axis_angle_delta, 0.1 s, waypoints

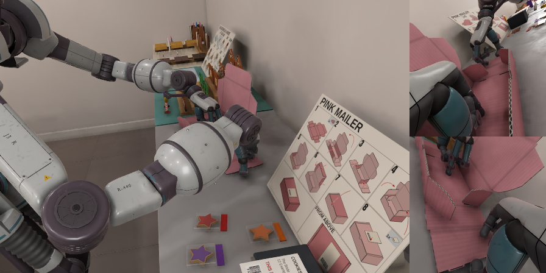R 741 -127 4, 5 8 -100, 46 88 10, 29, tips 22 24 134, 25 90 135, 8 55 93. L 676 119 18, 17 -28 -95, -56 76 -32, 0, tips 29 -54 100, 26 -59 153, 9 -54 93. Base. Camera 518 -1003 571, 10 89 -45, 99 -15 -9

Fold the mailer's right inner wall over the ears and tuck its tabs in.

right position: -0.3 1.8 2.5; rotation: 0.48 0.68 -0.56 0.4; gripper: 1.4; thumb: 0.8 0.7 -0.3; index: 0.0 0.0 0.0; middle: 0.0 0.0 0.0
left position: -0.1 0.1 -2.1; rotation: 0.76 0.52 -0.39 1.7; thumb: 0.0 -0.1 0.0; index: 0.0 0.1 -0.1
base: 0.0 0.0 0.1
